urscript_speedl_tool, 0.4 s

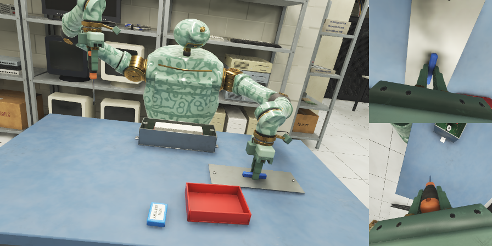R -317 189 951, 0 100 -1, 60 -1 -80, 31. L 288 443 734, 0 100 0, 0 0 -100, 14. Base. Camera 463, 4 36 93, 99 -12 0

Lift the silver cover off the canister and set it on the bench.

speedl(in_tool([0.000, 0.000, 0.000, 0.00, 0.00, 0.00]), a=5) # right
rq_move(255) # right
speedl(in_tool([0.000, 0.001, -0.002, 0.00, 0.01, 0.00]), a=5) # left
rq_move(172) # left
set_base([0.000, 0.000, 0.000])
